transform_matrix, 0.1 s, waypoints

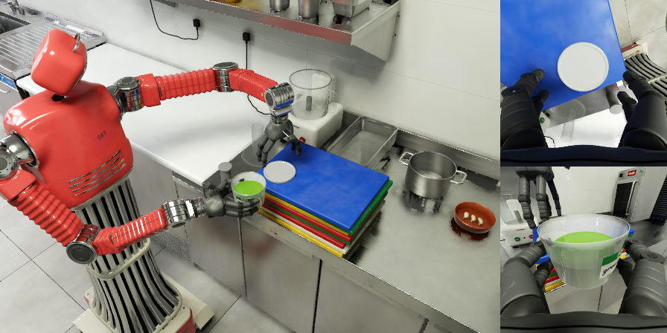R 557 236 215, 46 89 -9, 89 -46 0, 97, tips 18 -56 147, 18 57 147, -18 54 147, -18 -52 147. L 538 439 235, 0 0 -100, -45 -89 0, 117, tips 19 67 147, 18 -67 147, -18 -67 146, -18 66 147. Camera 1183 -477 1117, -50 59 -64, 78 62 -4
right matrix: 0.041 0.889 0.457 0.557 0.076 -0.458 0.885 0.236 0.996 -0.001 -0.087 0.215; gripper: 0.097; thumb: 0.018 -0.056 0.147; index: 0.018 0.057 0.147; middle: -0.018 0.054 0.147; ring: -0.018 -0.052 0.147
left matrix: 0.891 -0.453 0.000 0.538 -0.453 -0.891 0.001 0.439 0.000 -0.001 -1.000 0.235; gripper: 0.117; thumb: 0.019 0.067 0.147; index: 0.018 -0.067 0.147; middle: -0.018 -0.067 0.146; ring: -0.018 0.066 0.147

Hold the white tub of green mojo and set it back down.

right matrix: 0.038 0.893 0.449 0.557 0.076 -0.451 0.889 0.236 0.996 0.000 -0.085 0.216; gripper: 0.082; thumb: 0.018 -0.031 0.147; index: 0.018 0.014 0.143; middle: -0.018 0.013 0.142; ring: -0.018 -0.013 0.142
left matrix: 0.891 -0.453 0.000 0.539 -0.453 -0.891 0.001 0.441 0.000 -0.001 -1.000 0.193; gripper: 0.126; thumb: 0.019 0.072 0.147; index: 0.018 -0.071 0.147; middle: -0.018 -0.071 0.146; ring: -0.018 0.072 0.147
